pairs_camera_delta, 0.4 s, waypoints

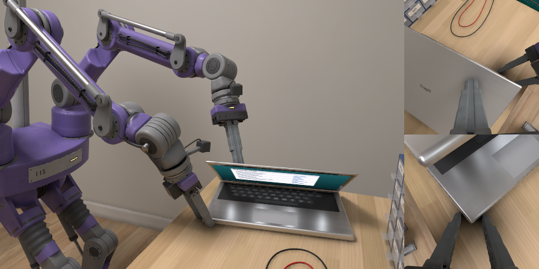R 4 193 770, 38 81 45, 52 22 -83, 37. L 86 63 791, 17 96 -21, -94 9 -33, 0. Camera 401, 0 -97 -26

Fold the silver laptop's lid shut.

R: position x=+3 y=+0 z=+2 rotation rx=+0.3 ry=-0.1 rz=-0.3 grip=-2 | L: position x=-7 y=+83 z=-9 rotation rx=+0.2 ry=+2.9 rz=+1.1 grip=+1
